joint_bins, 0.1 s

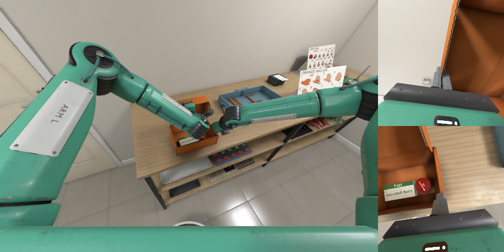R joints 103 38 -125 110 -115 47 -115, 613 -158 956, 40 14 -90, 34 -94 0, 0. L joints 106 0 -131 100 29 -99 44, 683 30 1096, 94 34 -9, -9 -3 -100, 2. Torso joints 702. Base. Head 0 46. Camera 134 -2 1494, 70 0 -72, 0 -100 0

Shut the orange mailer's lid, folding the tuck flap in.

128 128 128 128 128 128 128 0 128 128 128 128 128 128 128 0 128 128 128 128 128 128
